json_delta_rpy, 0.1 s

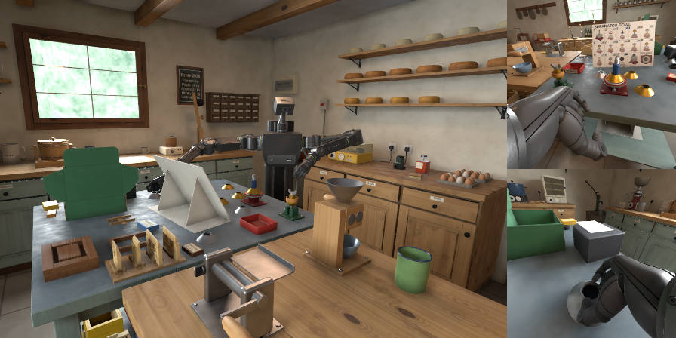R 554 -729 22, 58 -9 -81, -15 -99 0, 19, tips 14 17 90, 14 61 91, 5 37 62, -8 33 56, -18 33 50. L 470 56 123, -19 -56 -81, -95 32 0, 25, tips 14 -13 91, 13 -65 92, 5 -37 62, -8 -34 56, -18 -33 50. Base. Camera 2095 -114 491, -98 -4 -20, -4 100 2

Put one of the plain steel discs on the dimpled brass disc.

{"right": {"grip": 0.22, "thumb": {"thumb_x": -0.2, "thumb_y": -2.0, "thumb_z": 0.1}, "index": {"index_x": 0.0, "index_y": 3.3, "index_z": 0.1}}}
